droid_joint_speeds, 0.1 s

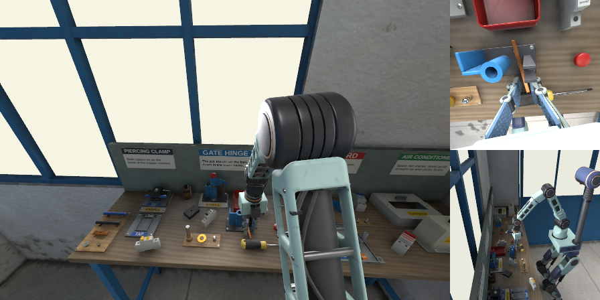R joints -14 24 -12 117 8 39 -10, 452 22 898, 0 0 -100, 11 -99 0, 20. Torso joints 340. Base. Camera 12 133 1505, 88 -2 -47, -2 -100 0

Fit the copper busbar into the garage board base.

[0.01, 0.01, 0.00, 0.01, 0.01, -0.02, -0.01, 0.86, 0.000, 0.000, 0.000, 0.00]
